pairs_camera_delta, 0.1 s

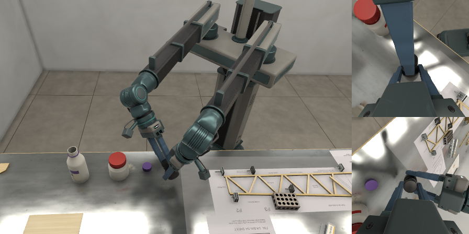R -32 145 834, 41 88 24, 61 -6 -79, 36. L -16 186 847, -31 54 78, 66 -47 59, 43. Camera 772, 6 -74 -67

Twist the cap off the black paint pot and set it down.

R: position x=-3 y=-5 z=-1 rotation rx=-1.1 ry=+0.5 rz=-0.7 grip=-36 | L: position x=+0 y=-1 z=+0 rotation rx=+0.2 ry=-0.1 rz=+0.1 grip=-10
